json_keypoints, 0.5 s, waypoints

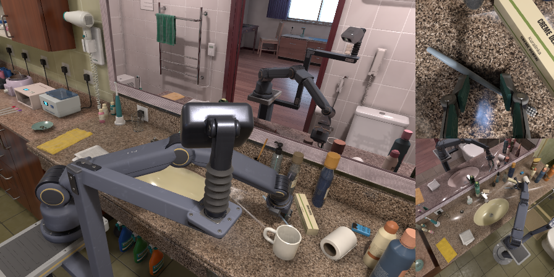R 596 -451 932, 51 1 -86, 2 -100 0, 44. Camera -128 -589 1594, 74 46 -49, 56 -82 6
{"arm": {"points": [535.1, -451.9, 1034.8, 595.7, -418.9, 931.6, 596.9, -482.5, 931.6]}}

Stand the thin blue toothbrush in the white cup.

{"arm": {"points": [534.9, -451.9, 1033.9, 596.5, -440.7, 931.0, 596.8, -461.0, 931.1]}}
